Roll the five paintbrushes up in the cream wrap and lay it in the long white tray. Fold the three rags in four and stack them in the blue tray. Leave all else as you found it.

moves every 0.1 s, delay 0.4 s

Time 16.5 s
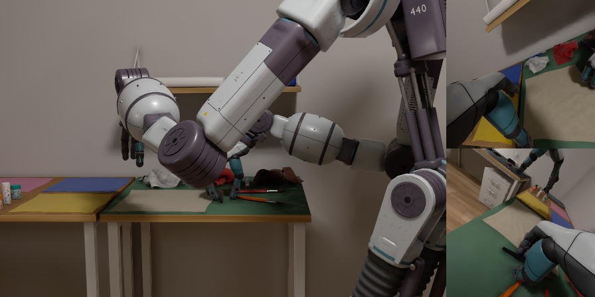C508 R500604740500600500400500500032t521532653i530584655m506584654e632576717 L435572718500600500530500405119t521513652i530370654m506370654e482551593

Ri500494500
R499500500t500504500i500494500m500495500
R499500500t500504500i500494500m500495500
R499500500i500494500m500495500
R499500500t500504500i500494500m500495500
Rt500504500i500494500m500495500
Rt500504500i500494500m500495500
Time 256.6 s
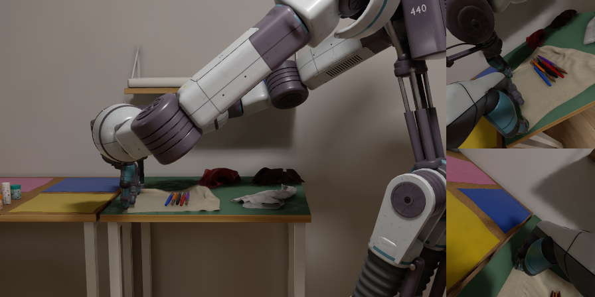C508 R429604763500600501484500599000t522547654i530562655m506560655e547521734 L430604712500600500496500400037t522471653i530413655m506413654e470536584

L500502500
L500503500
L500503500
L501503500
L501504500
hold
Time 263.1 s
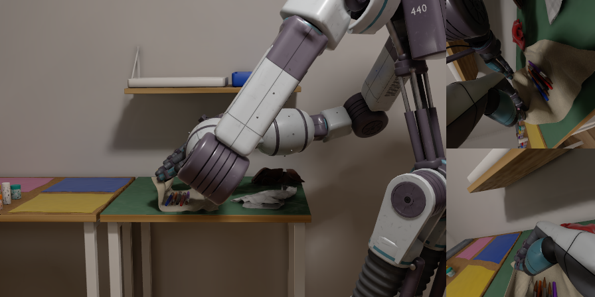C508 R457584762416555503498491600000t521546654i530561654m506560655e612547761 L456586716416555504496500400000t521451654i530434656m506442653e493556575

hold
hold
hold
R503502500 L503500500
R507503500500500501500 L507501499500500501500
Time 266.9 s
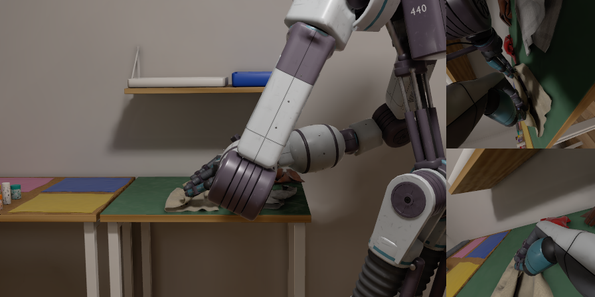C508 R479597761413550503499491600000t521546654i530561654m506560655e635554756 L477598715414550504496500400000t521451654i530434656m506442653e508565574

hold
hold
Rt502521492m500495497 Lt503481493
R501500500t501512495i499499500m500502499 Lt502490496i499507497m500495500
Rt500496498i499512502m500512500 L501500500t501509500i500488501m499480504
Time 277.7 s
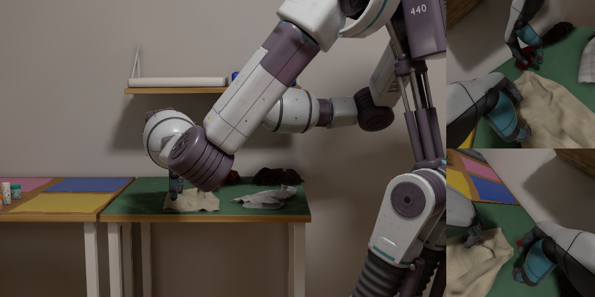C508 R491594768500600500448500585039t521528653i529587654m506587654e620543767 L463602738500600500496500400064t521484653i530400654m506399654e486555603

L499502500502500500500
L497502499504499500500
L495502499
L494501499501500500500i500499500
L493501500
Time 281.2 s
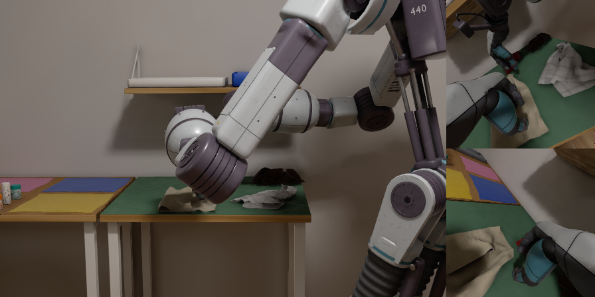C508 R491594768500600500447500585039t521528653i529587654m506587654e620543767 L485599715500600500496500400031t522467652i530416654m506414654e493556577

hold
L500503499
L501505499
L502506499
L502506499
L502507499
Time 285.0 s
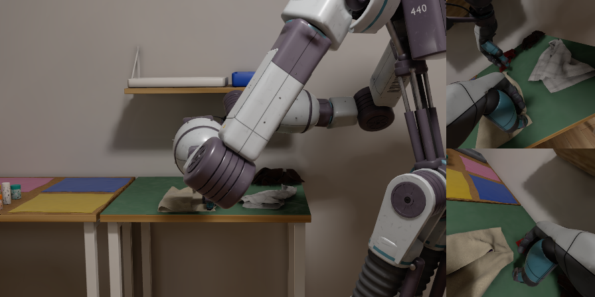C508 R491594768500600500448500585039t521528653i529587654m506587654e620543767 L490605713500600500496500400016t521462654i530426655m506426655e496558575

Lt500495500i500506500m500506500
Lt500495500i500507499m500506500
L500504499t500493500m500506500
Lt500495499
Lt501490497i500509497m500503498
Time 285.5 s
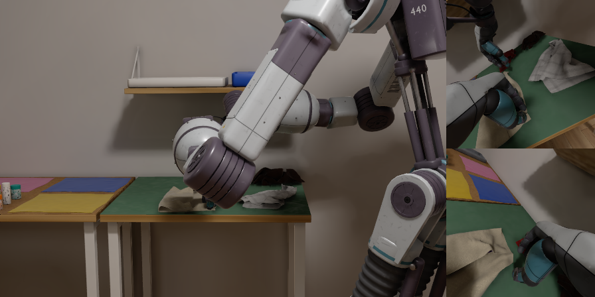C508 R491594768500600500448500585039t521528653i529587654m506587654e620543767 L490605713500600500496500400001t521454654i530433655m506433655e496558575

Lt502483494i499514495m500506497
L500503500t502477492i499517494m501507496
hold
hold
L500503501m500506497
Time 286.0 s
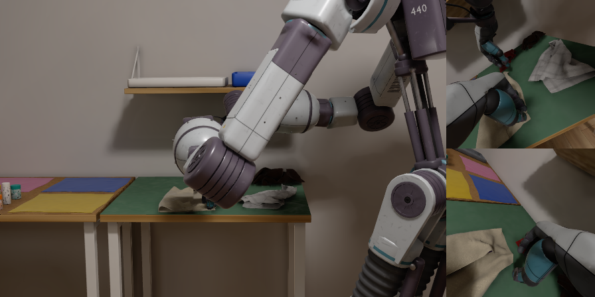C508 R491594768500600500448500585039t521528653i529587654m506587654e620543767 L490605713500600500496500400000t521453654i530435656m506438655e496558575

hold
L500504501
L500504501
L500503502
hold
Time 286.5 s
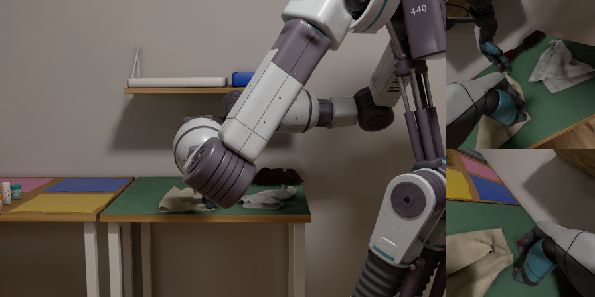C508 R491594768500600500448500585039t521528653i529587654m506587654e620543767 L490605713500600500496500400000t521453654i531437655m506440655e496558575

hold
L501504501
L501503502
hold
L500503502
hold
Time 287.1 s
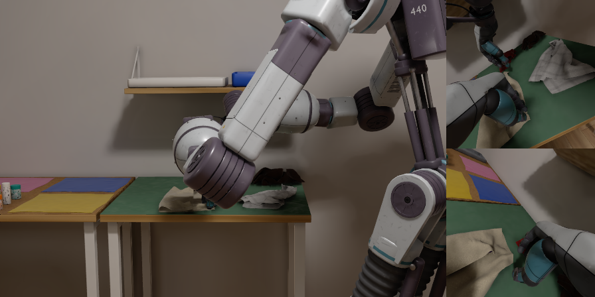C508 R491594768500600500448500585039t521528653i529587654m506587654e620543767 L490605714500600500496500400000t521453654i531437655m506440654e496558576

L500504501
hold
hold
R499502498500501500500 L500502500503500500500
R498503495500503500500 L500501499506500500500
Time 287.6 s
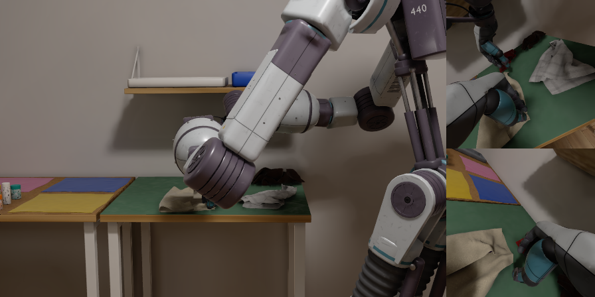C508 R491594768500600500448500585039t521528653i529587654m506587654e620543767 L490605715500600500496500400000t521453654i531437655m506440654e496558576

R498503491500505500500 L500500498509500500500
R498504489500505500500 L500499498512500500500
R498506487500505500500 L500499497514501499500
R498506485500506500500 L500499497514501499500
R499506485501506499500 L500499498514500500500
R499506485501505499500 L500500498514499500500
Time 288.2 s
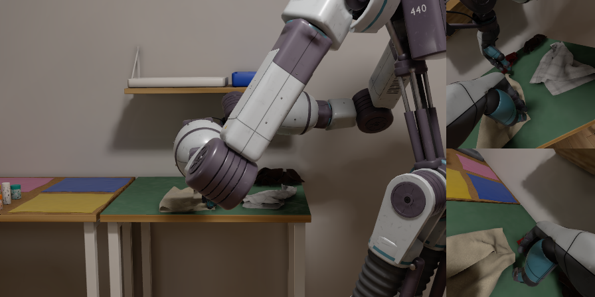C508 R491595766500600500451500587039t521528653i529587654m506587654e618544765 L490605715500600507496507400000t521453654i531437655m506440654e498558572

R499507485500505500500 L500500498514500499500
R499507486500505500500 L500501498513500499500
R498505488500504500500 L500501498510500500500
R499503492500503500500e495502496 L500501499507500500500
R500502496 L499501500504500500500
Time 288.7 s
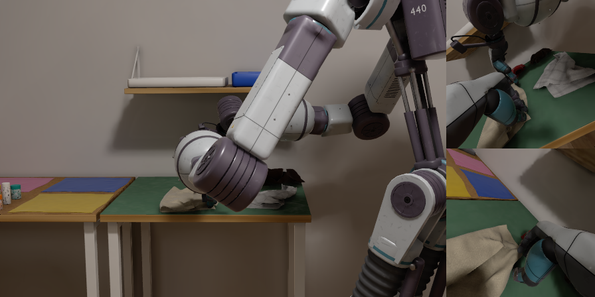C508 R490598759500600500460500592039t521528653i529587654m506587654e614549759 L490604715501595532496532405000t521453654i531437655m506440654e502556561

L500501500
hold
hold
R500504500
R501507500
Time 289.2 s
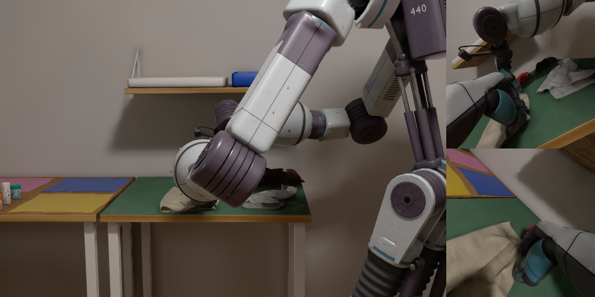C508 R489600753500600500466500594039t521528653i529587654m506587654e611551756 L490604715502588547496547412000t521453654i531437655m506440654e501552555

R501509500
R501508500
R501505500
hold
hold
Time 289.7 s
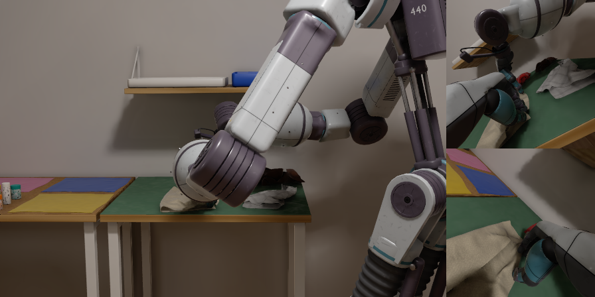C508 R489602753500600500466500594039t521528653i529587654m506587654e611552755 L490604715502588547496547412000t521453654i531437655m506440654e500552555

hold
hold
R500502500
R500503500
R500504500
R500503500
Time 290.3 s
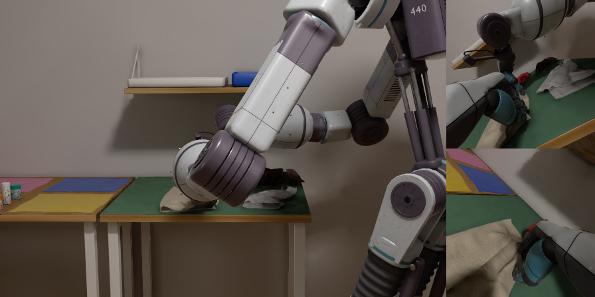C508 R489604753500600500466500594039t521528653i529587654m506587654e612552755 L490604715502588547496547412000t521453654i531437655m506440654e500552555

R500503499
R500504500t501501500
hold
R501503500i501500501
Rt501500501
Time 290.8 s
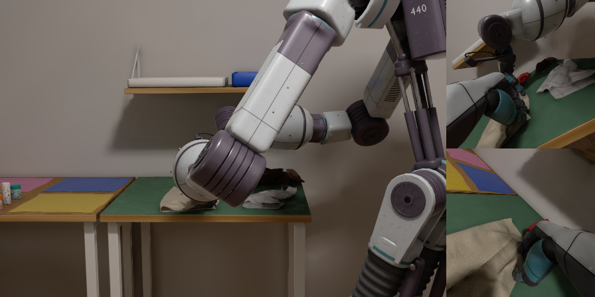C508 R489605753500600500466500594039t521528653i529587654m506587654e612552754 L490604715502588547496547412000t521453654i531437655m506440654e500552555

Rt501502500m500499500
Rt501506499i500497499m500497499
Rt501505499
Rt500503500i500499500m500499500
Rt500503500i500499500m500499500
R500503500t501508499i500496500m500498500
R501503499t501515497i500491498m500495499
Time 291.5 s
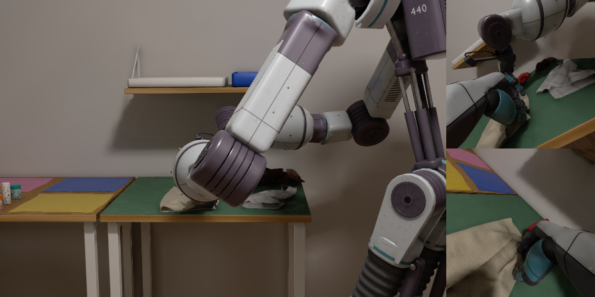C508 R490605753500600500466500594034t521531653i530586654m506585654e612553754 L490604715502588547496547412000t521453654i531437655m506440654e501552555

R501503498t502515497i500490498m500494499
R501503498t501512497i500492498m500494499
R501502497i500495499m500495499
R501502497t500505499i500496500m500496500
R501502497i500496500
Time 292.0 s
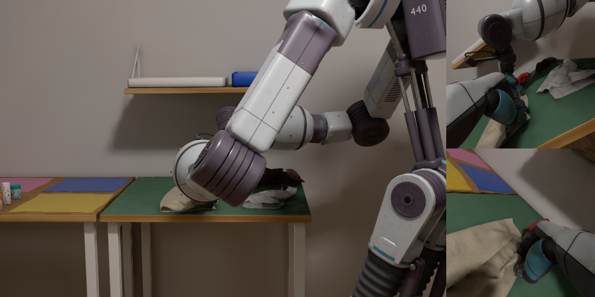C508 R490605753500600500466500594019t522542651i530580653m506581653e612553754 L490604715502588547496547412000t521453654i531437655m506440654e500552555

Rt500504499m500497500
R501503498t500504499i499496499m500497500
R501503497t500504499i499496499m500497500
R501503497t500504499
R501503497t500505499i500495499m500498500
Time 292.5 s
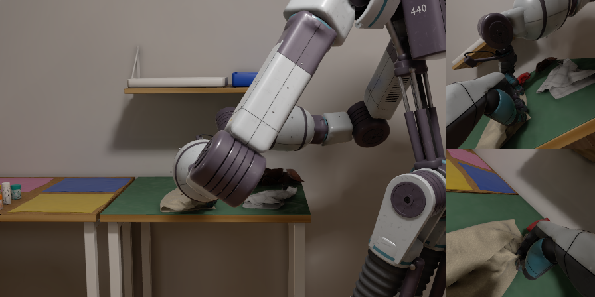C508 R490605751500600500466500594002t523551649i530572652m506575653e612553754 L490604715502588547496547412000t521453654i531437655m506440654e500552555

R501503497m500498500
R502503497i500494499
Rt500506498i500493498m500498499
R501504498m500498499
Ri500493498
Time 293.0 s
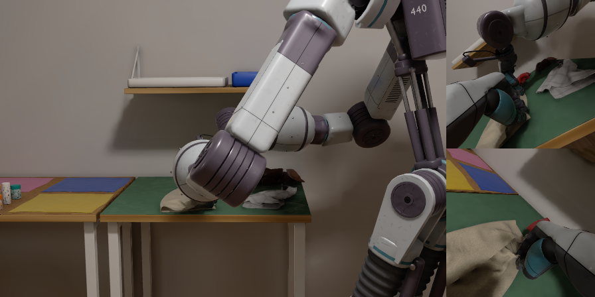C508 R490605750499600500466500594000t523552649i529572653m506571653e612554753 L490604715502588547496547412000t521453654i531437655m506440654e501552555

R501503499m500498500
hold
hold
Rt501507498i500493498
hold
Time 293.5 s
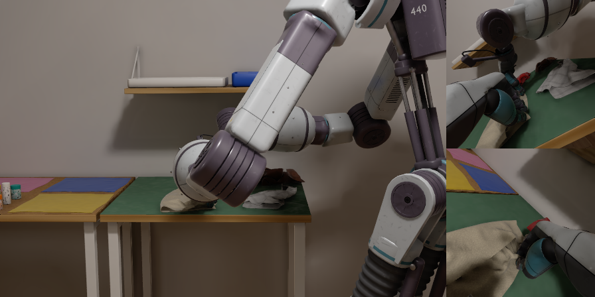C508 R491605749499600500466499594000t522552650i529572653m506569652e613554753 L490604715502588547496547412000t521453654i531437655m506440654e501552555

R501501499499500498500i500492498 L499499501500500498500
R500497499499501496500m500498500 L499496501500500496500
R499492500500502494500m500498499 L499493501500499493500
R498487501500503492500t501508497i500492497 L499490501500499491500
R498486500500504490500i500491497m500498499 L498489500500500489500
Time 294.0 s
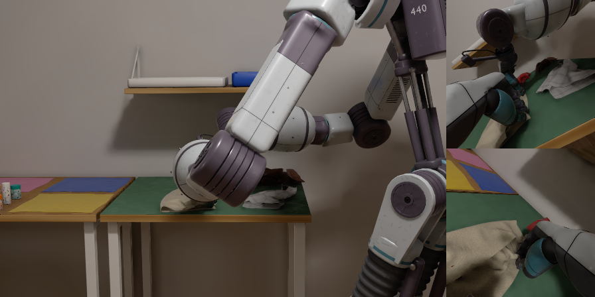C508 R491605749500600500466500594000t522552650i530572653m506569653e613554753 L490604715502588547496547412000t521453654i531437655m506440654e501552555

R497488500500503489500 L497490500499500488500e487491502
R496490500500503490500 L495491500499500487500e489493503
R496491500500503490500i499492497 L496491500500500487500
R496492500501503489500t501509497 L496491500500501487500
R495492500501502489500 L495491500500500487500
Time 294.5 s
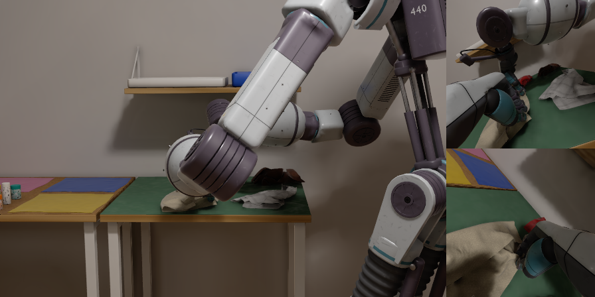C508 R491600749513599499471505596000t522552650i530571654m506568652e605552752 L490599715516587547504547412000t521453654i531437655m506440654e496550556

R494492499500502490500e476488500 L494493500500500488500
R493493499500501492500e476478510 L494493500500500489500
R492493499500500492500e473459525 L494493500500500490500
R492492501500500491500e469450526 L492492501500500489500
R491492502499500490500i500491497e468454517 L490494500500500488500
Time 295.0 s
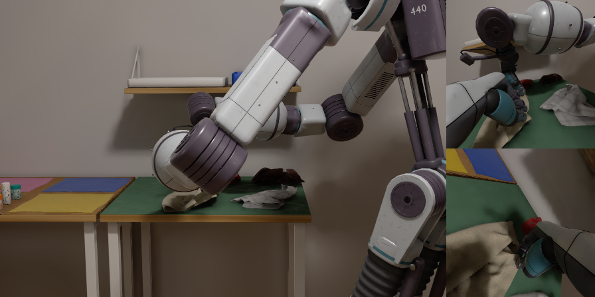C508 R489595749532595498478509597000t522552650i530571654m506568652e591548750 L488594715536581546515543411000t521453654i531437655m506440654e492547557

R489493501498500490500e468461507 L488494500499500487500
R487493501499500491500e468467500 L488495500499500487500
R486494500499500491500e468472493 L486495500500500488500
R486497500499501490500m500498500e468477488 L485498500500500488500
R484497500500500491500e468478485 L483498501500500488500
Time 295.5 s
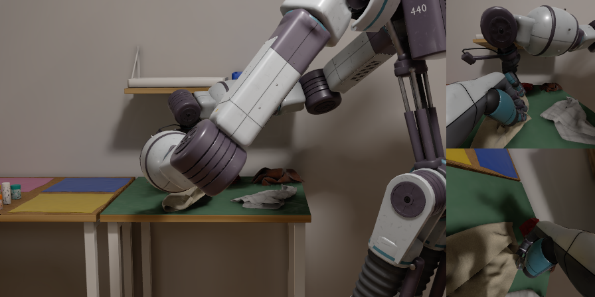C508 R486591749548588498480513597000t522552650i530571654m506568652e576528759 L484589715553572545524539411000t521453654i531437655m506440654e491548560

R484498500500500491500e470479482 L483499500500500489500
R486498500500500493500m500498499e475483483 L485499500499500491500
R490498500500500496500e483488486 L490500500499500494500
R495499500500500498500e492494493 L495500500500500497500
hold
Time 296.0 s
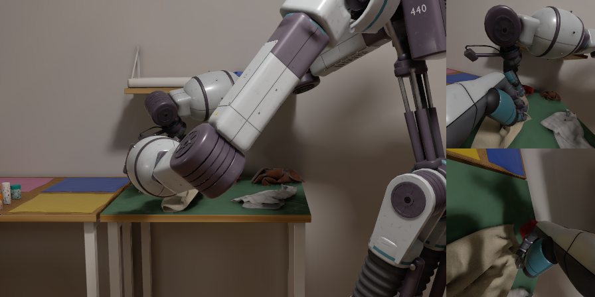C508 R479588750563577497483518597000t522552650i530571654m506567653e558513755 L477587716568558545532531411000t521452654i531438655m506440654e491550565

hold
hold
hold
hold
R500502500 L500501500
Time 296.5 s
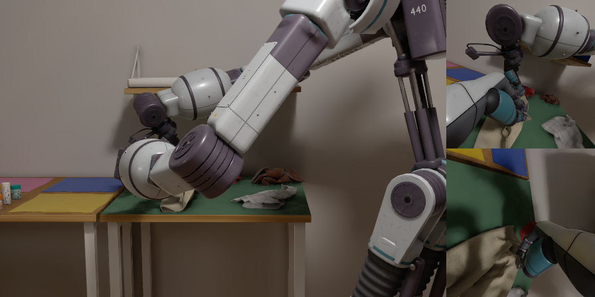C508 R475588750568573496485519597000t522552650i530571654m506567653e549507749 L473586716573553544534528410000t521452654i531438655m506440654e490551568

L500501500
hold
hold
hold
hold
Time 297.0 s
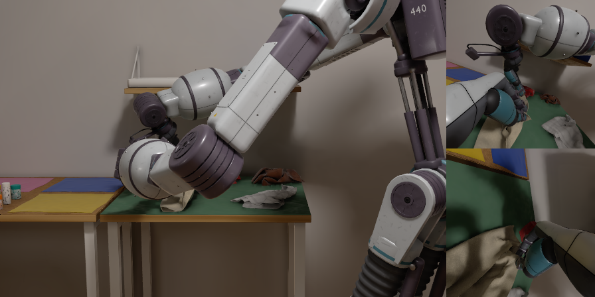C508 R475588750568573497484519597000t522552650i530571654m506567653e550508749 L473586716573553544534528410000t521452654i531438655m506440654e490551568

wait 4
R497501500499499500500 L497501500500500499500
R493501500499498500500 L493502500500500498500
R489502500498498499500 L488503500500500497500
R486503500498497499500 L485503500500500497500
R485504500497496500500 L483505501500500497500
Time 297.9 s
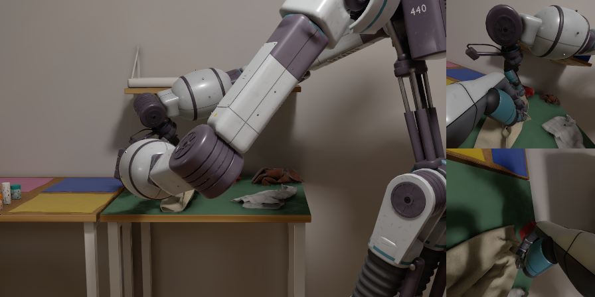C508 R475588750568573497484519597000t522552650i530571654m506567653e550508749 L473586716573553544534528410000t521452654i531438655m506440654e490551568

R485504500497496500500 L484506501499500497500
R485504501497497500500 L484506501499500497500
R485505500498497500500 L484506500500500498500
R485506500498497500500 L485508500500500499500
R486507500497496500500 L485509500
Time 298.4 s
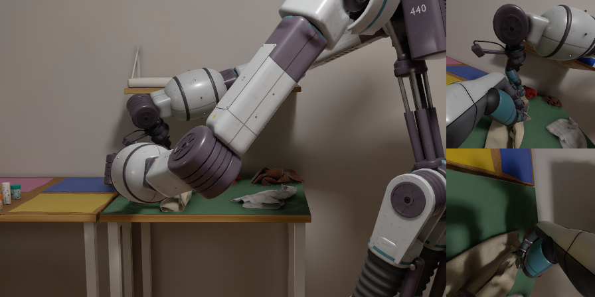C508 R468589750569572497479524595000t522552650i530571654m506567653e545507744 L466588716575549544536526410000t521452654i531438655m506440654e489552573

R486507501 L486508500
R487509500498497501500 L486510500
R487510499498497501500 L487511500
R488509501498497501500 L488510501
R490507500498498501500 L491508501
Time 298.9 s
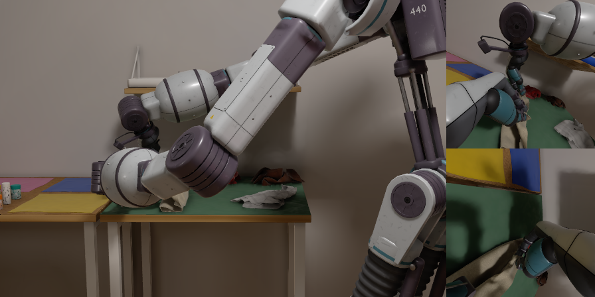C508 R460592751570572497474529592000t522552650i530571654m506567653e538506734 L457592716577546544536525410000t521452654i531438655m506440654e488553579

R494506500499498501500 L493506500
R497503500 L496503500
hold
hold
hold
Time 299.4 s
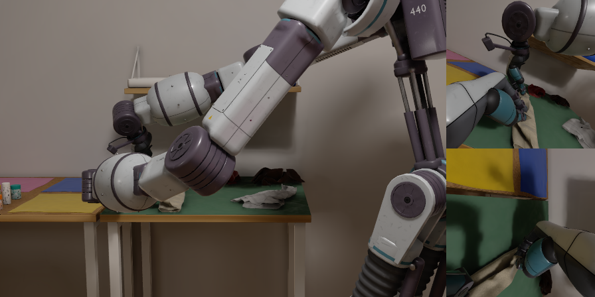C508 R454597751570572496471533590000t522552650i530571654m506567653e532506719 L452597717577546544536525410000t521452654i531438655m506440654e486553585

hold
hold
hold
R500499500
L500499500
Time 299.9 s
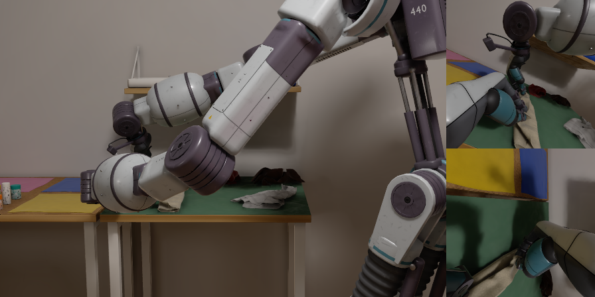C508 R454597751569572497469533589000t522552650i530571654m506567653e531506718 L451598717577547544536525410000t521452654i531438655m506440654e486553586

hold
hold
hold
hold
hold
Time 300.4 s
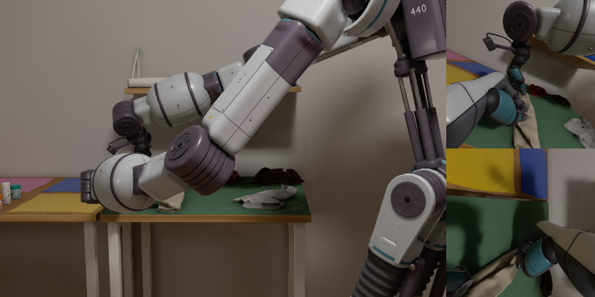C508 R454597751569572497469533589000t522552650i530571654m506567653e531506718 L451597717577547544536525410000t521452654i531438655m506440654e486553586

hold
R499500500t500506498i499493498m500501500 L499500500t502482494i498510496m501502498
R498500500t500493501i499504500m500510501 L498500500t501498497i498495500m500489500
R497500500500501501500t499479503i500515501m500513501 L497500500t501517499i499480501m500475500
R496500500500501502500t499474503i500518501m500519502 L496501500t502519500i499474501m500472501
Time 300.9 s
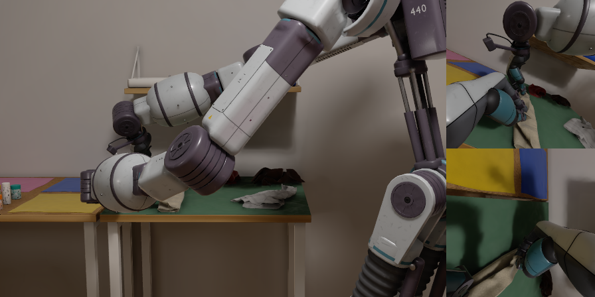C508 R454597751569572497469533589000t522552650i530571654m506567653e531506718 L451598717577547544536525410000t521452654i531438655m506440654e486553586

R495500500500500503500i500516501m500515501 L496501500t502522500i500476499m500480500
R495500501500500504500m500511500 L495500500t500511500i500485499
R495500501500500505500i500503500m500505500 L493500500i500494499
R493500501500500506500 L492500501m500499500
R492499500500500508500 L491499501
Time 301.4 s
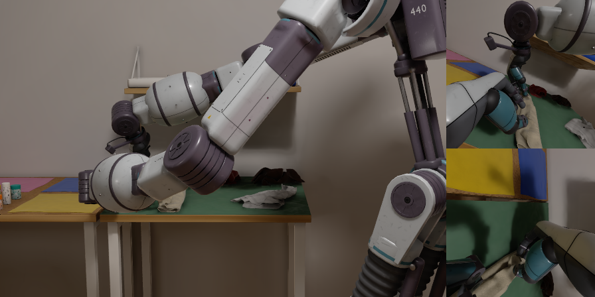C508 R452597751568573497470532590032t521532653i530585655m506583654e530506716 L449598717577547544536525410030t522467654i530419656m506415655e486553587

R492497500500500509500 L490498500
R492495501500500509500 L490497500e493494504
R491493501500500509500 L491494501
R492492500500500508500e508495521 L491492500
R495492500500500507500e508495519 L493493499
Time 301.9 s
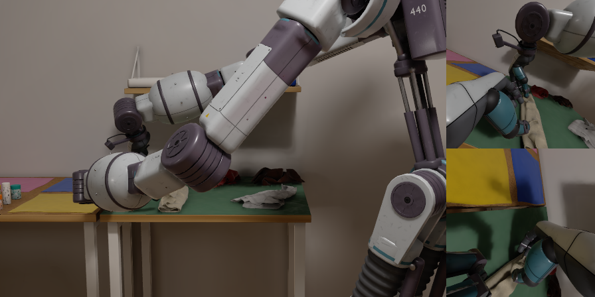C508 R448597751559581498466528590045t521525653i530590655m506590654e534506724 L445598717577547544536525410045t521475653i530409655m506410654e484552590

R497495500e505498511
Re502498503
L501501500
hold
L499499500
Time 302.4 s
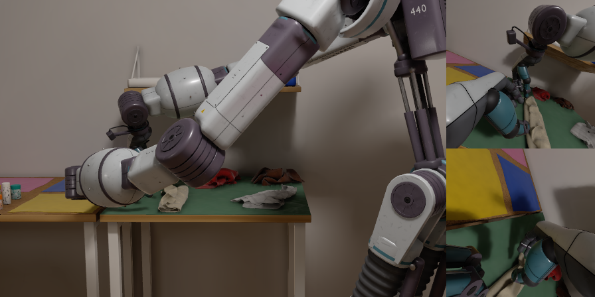C508 R444594751546589499462521590045t521525654i530590655m506590654e539505736 L441594717577547544536525410045t521475653i530409655m506410654e481550591

hold
hold
R500499500500500501500 L500500500
R500500500 L500501500
hold
